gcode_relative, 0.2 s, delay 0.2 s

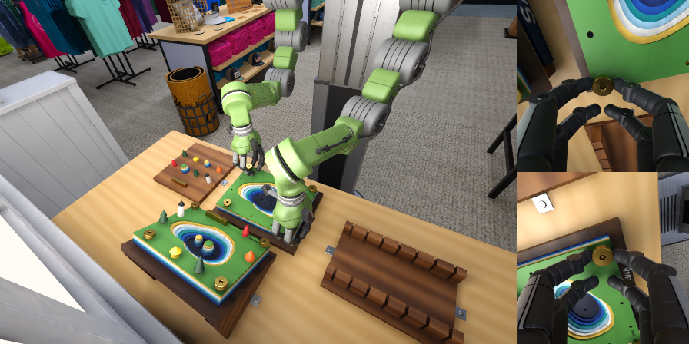R 439 -140 67, 2 7 -100, -97 26 0, 20, tips 18 -18 147, 18 19 147, -18 13 146, -18 -13 146. L 592 100 66, 1 6 -100, -97 22 0, 20, tips 19 18 146, 18 -18 147, -18 -10 145, -18 10 144. Base. Camera 873 235 622, -55 -44 -71, -54 83 -10

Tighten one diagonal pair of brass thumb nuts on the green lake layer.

T1 G91 G1 X0.0 Y0.0 Z0.0 A0.0 B0.0 C0.0 S3.9
T2 G91 G1 X3.7 Y-1.8 Z-0.1 A0.0 B0.0 C-14.7 S4.6
T2 M100 (thumb) 0.2 -2.5 -0.6
T2 M100 (index) 0.0 4.1 -1.1
T2 M100 (middle) 0.0 4.0 -1.2
T2 M100 (ring) 0.0 -4.0 -1.1
